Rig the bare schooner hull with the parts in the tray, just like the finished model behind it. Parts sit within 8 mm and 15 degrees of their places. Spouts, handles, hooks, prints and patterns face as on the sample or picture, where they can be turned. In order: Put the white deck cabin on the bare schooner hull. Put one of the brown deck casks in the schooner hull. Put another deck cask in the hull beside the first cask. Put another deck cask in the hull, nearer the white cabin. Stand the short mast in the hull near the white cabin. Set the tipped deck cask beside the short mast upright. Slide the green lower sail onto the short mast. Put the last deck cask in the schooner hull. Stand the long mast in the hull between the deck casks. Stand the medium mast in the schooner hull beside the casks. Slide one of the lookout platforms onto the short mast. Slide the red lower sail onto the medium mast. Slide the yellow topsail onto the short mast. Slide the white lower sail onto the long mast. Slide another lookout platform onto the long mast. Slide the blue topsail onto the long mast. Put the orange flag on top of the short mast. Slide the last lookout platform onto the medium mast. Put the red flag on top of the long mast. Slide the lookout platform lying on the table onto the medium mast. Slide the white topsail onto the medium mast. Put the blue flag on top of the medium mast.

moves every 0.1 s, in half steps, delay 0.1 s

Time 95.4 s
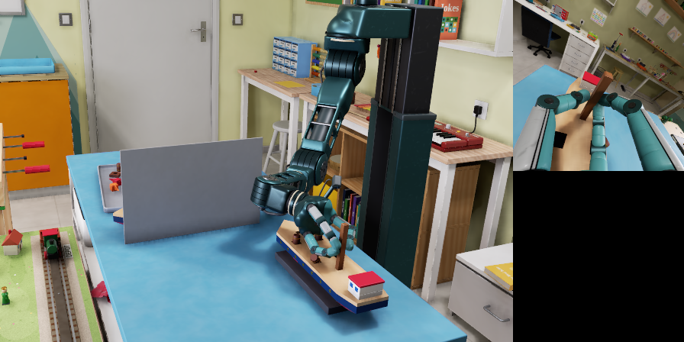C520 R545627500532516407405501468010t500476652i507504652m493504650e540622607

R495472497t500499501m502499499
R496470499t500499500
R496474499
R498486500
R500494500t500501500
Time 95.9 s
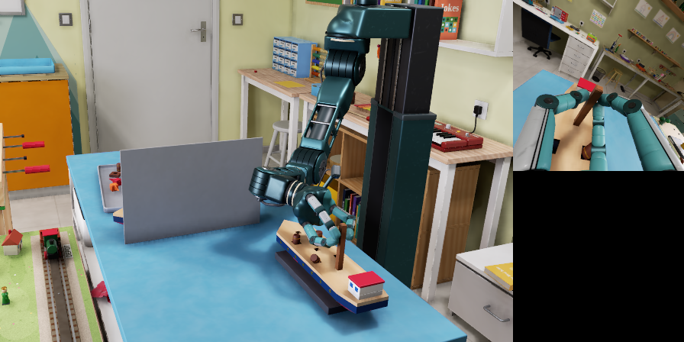C520 R544621500532516407405501468011t500475652i507504652m493504650e539621606

hold
R500500500
Rt500502500i505503501m495503503
R502500500t500508500
R504500501t500505500i499499500m497502502
R507500503t500507497i491495494m509495495
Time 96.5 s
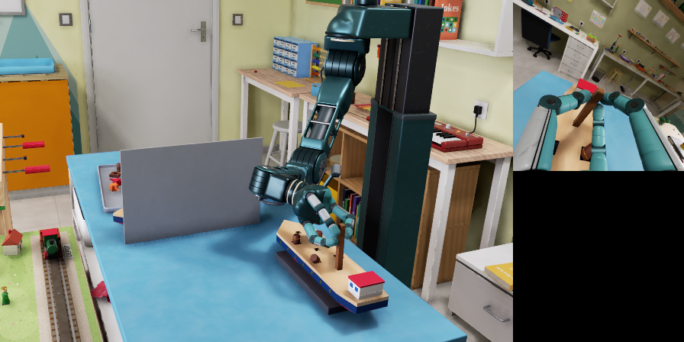C520 R544620500532516407405501468013t500479653i510506653m489506652e539621606

Rt500516491i473485482m524486484
Rt500525484i467481472m530482474
Rm527484476
Rt500524486i470483474
Rm528484476
R500500500t500524486i469482472m528484475
R500502498
R499506496i469482473
R499512496m528484476
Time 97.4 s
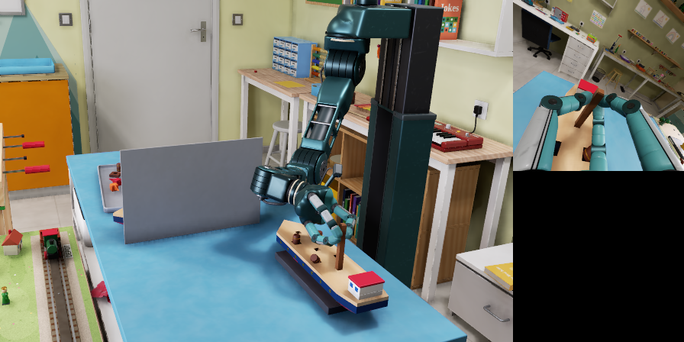C520 R545620500532516407405501468004t500481651i505503650m494503650e540621606

R500518498i470483473
R500518500
Rt500523487i470483474m526485477
R500514498i471483474
Rt500522487i471483475m526485478
Rt500522488
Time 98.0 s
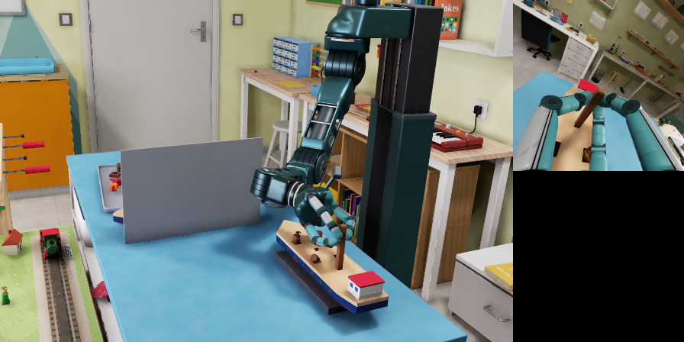C520 R545621500532515406405501468004t500481651i505503651m494503650e540621606

R500520498m525485479
R499524496i472484476
R500524498
hold
Rt500521488
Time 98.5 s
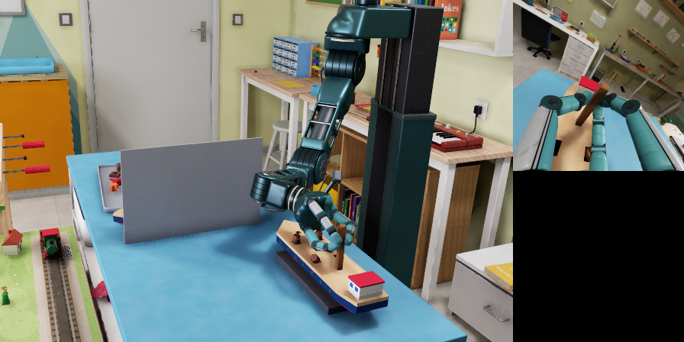C520 R545624499532516407405501468004t500481651i505503651m494503650e540621606

hold
R498504500t500501498
Rt500492500
Rt500490500m525486480
Rt500491500
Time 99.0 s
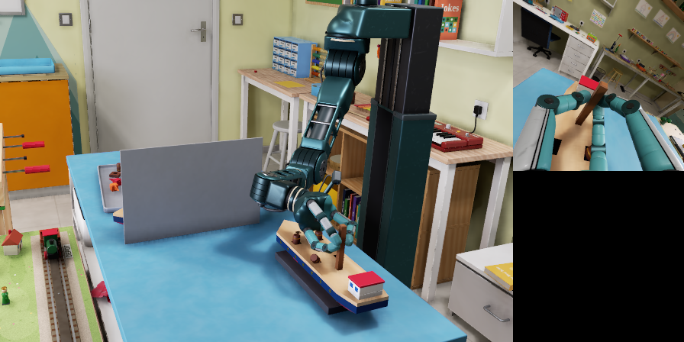C520 R544624499532516407405501468007t500476651i504502651m494503650e540621606

Rt500499500
Rt500503501
Rt500504501
hold
hold
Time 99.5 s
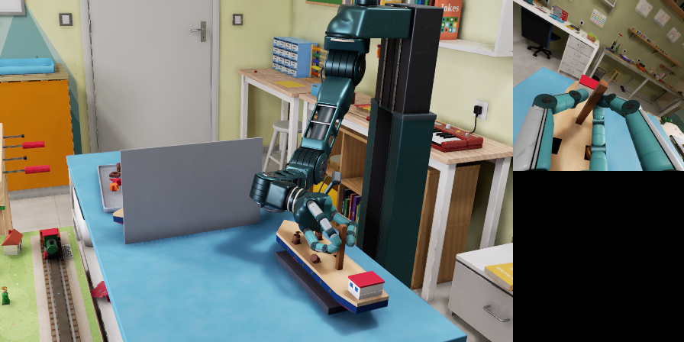C520 R544624499532516407405501468008t500474652i504502651m494503650e540621606

hold
R500492500t500502500i506503498m490506501
R500486500500500498500t500501501i519511502m483510503
R500484500
R500484500i514508503
R502470500i505503501m496502500
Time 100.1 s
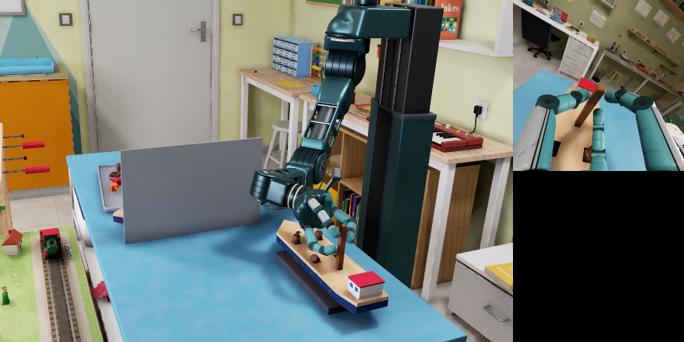C520 R544622499532516407405502468031t500475653i520511652m480512652e539621606

R502454500
R502434502506504497500
R498428502513510494500
R493450505528520485500i499500500m501499500
R487482508543528478500
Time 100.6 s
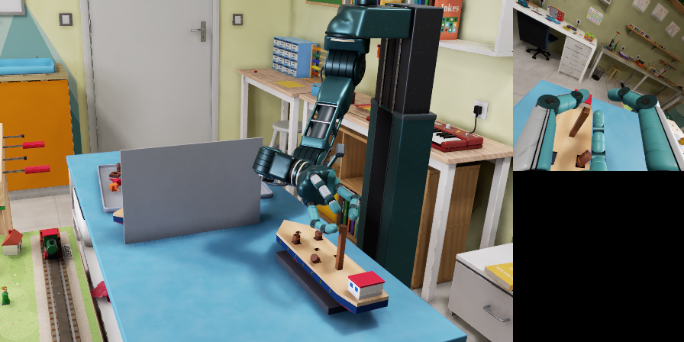C520 R544608499528521406404507473034t500475653i522513653m478513652e539619604

R486500511552534472500
R483502509554536470500
R483504505557538469500
R480504502557538469500
R480504500557540469500
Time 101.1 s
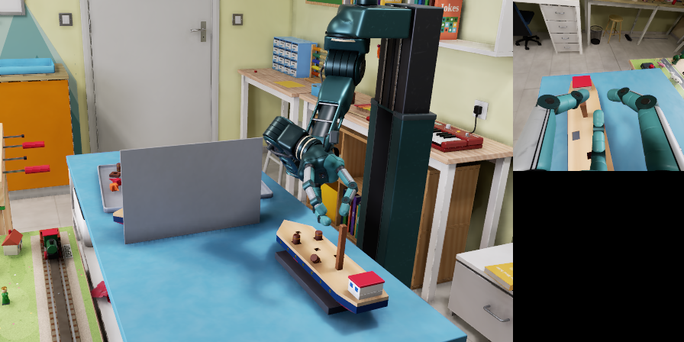C520 R540609502511558419407534513033t500475653i521512653m479512652e541618602

R480508500559540469500
R482508501559540469500
R483510505557538469500
R488526510556538472500
R492542512554536474500
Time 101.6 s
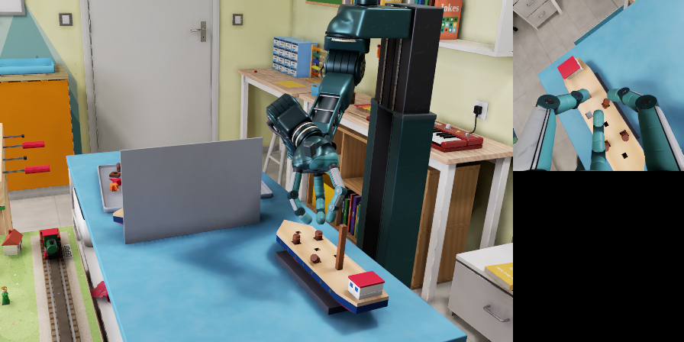C520 R535612503509589455430538561033t500475653i521512653m479512652e539604592

R499556514539526481500
R502558514524516488500
R502546510
R501526504
R500510502
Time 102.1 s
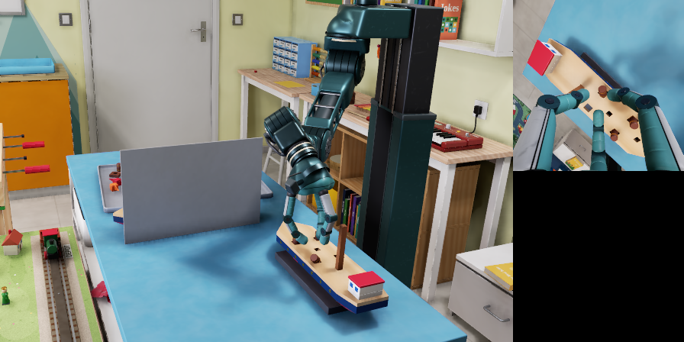C520 R534625507515596477447527580033t500475653i521512653m479512652e539600590

R500504500500500500500
hold
hold
R493498505498494502500t500502499i498499500m502499500
R485498509499486506500t500504499i496498499m503498499
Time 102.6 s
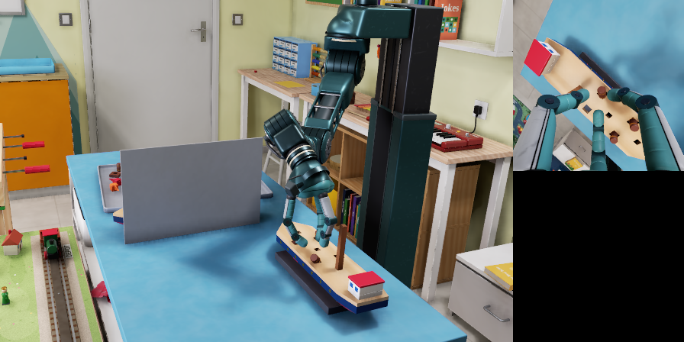C520 R534626507515596477446527580033t500475653i521512653m479512652e539601590

R479500510499470516500t500502500i499499500m501499500
R481500507498454525500t500503499i497498499m503498499
R486502502495442531500t500499500i501500500m500500501
R495504497496436535500
R506506491497432537500
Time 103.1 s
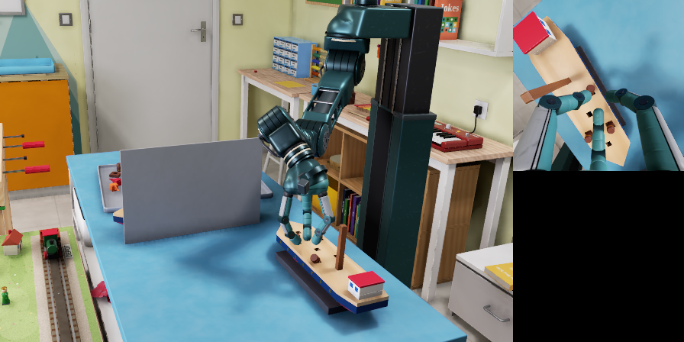C520 R530626508504598478418516555027t500478652i519511652m481511652e537596588

R512506488497432537500
R516508485498438533500
R517510483497448529500
R516510485498462521500
R512512490498476513500
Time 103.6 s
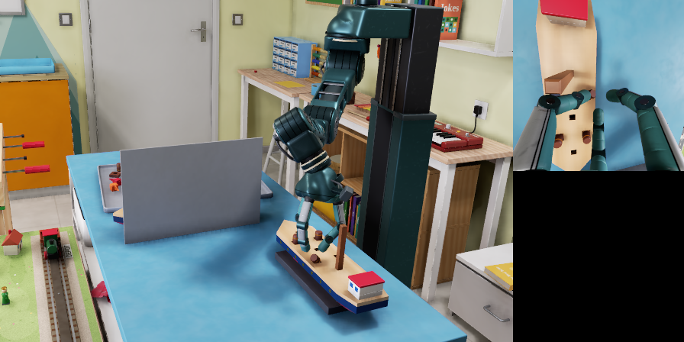C520 R533629505488596474401489504029t500477652i520511652m481511653e542585582

R505516495499488506500
R502520498
R500518500
R500516500
R500514500
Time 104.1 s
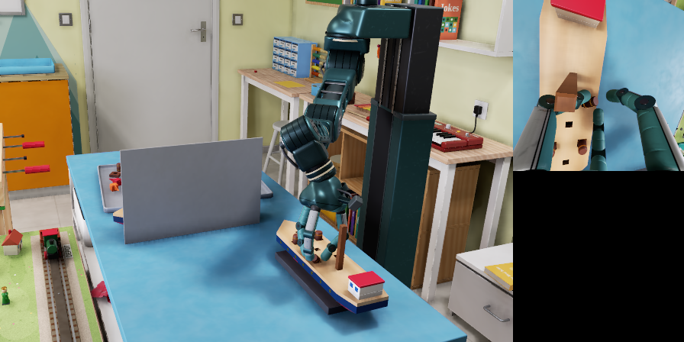C520 R534633503486595472401485497029t500477652i520511652m481511653e544584581

R500512500
hold
R500502502
hold
Rm499500500
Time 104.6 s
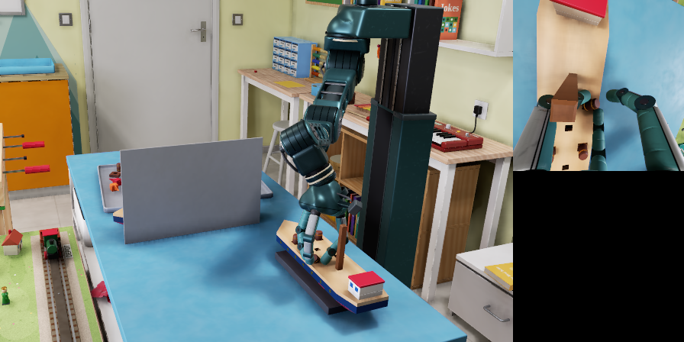C520 R534635503486595472401485497028t500477652i520511652m481511653e544585581

hold
Rt500501500i499500500m501499500
R500502498t500504500i496498500m504498500
R500504498
R500504498t500504500i496498500m504497500
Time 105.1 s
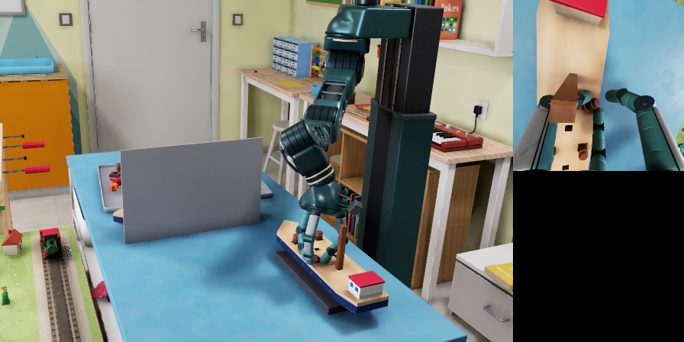C520 R534635503486595472401485497024t500480652i518510652m483510652e544585581

Rt500504500i496498500m504498500
Rt500499500i499500500m501499500
Rt500504498i494497497m507496496
R498500498t500509495i489493493m513493492
R500494498t500512495i486492492m515491491
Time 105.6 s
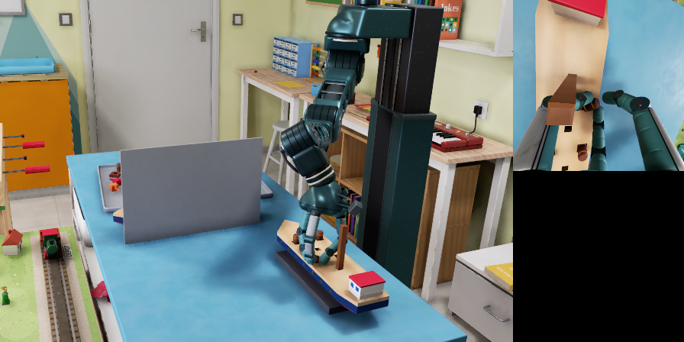C520 R534635503487595472401485497015t500482652i512507651m486508652e544584581

R500488500495502505500t500511495i492495495m512493493
R503484504485506509500t500508497i500500501m509495496
R503490508476508514500t500508496i501500501m510494495
R504492509469512520500t500508497i501500501m509494496
R506496511463514523500t500510496i498499499m511493494
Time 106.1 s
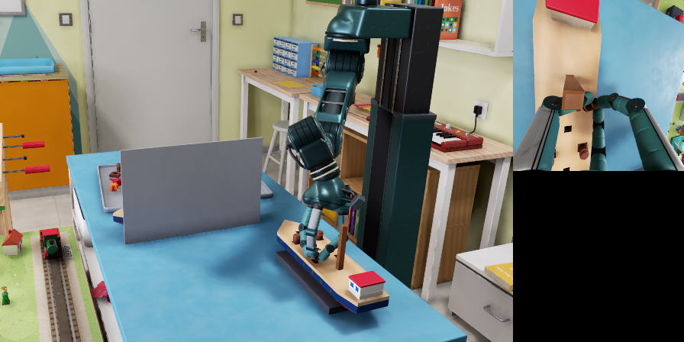C520 R534632504476588460403476505010t500483652i506503648m487508652e547601587

R508498513456516526500t500511495i496497497m513492492
R508500513452518529500t500512494i495497496m514491491
R506502513451520531500i496497497m514491492
R506500511454518529500t500511495i497498498m513492493
R506500509463512523500i498498499m512492493
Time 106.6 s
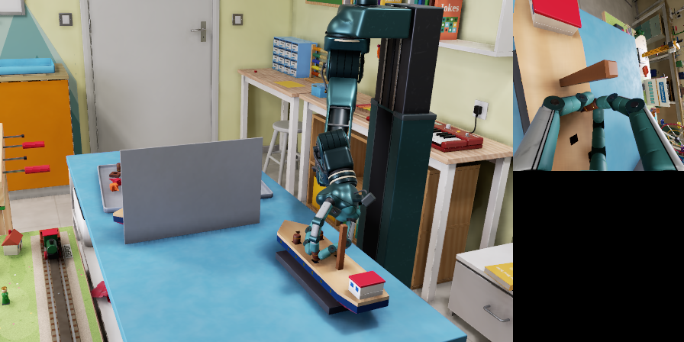C520 R535632506449558436414460533008t500483652i505503647m487508652e559626605

R503500506474508515500t500508496i501500500m510493494
R500500502487504508500m509493495
Rm509493495
Ri500499500m508493495
Ri500499500m508493495
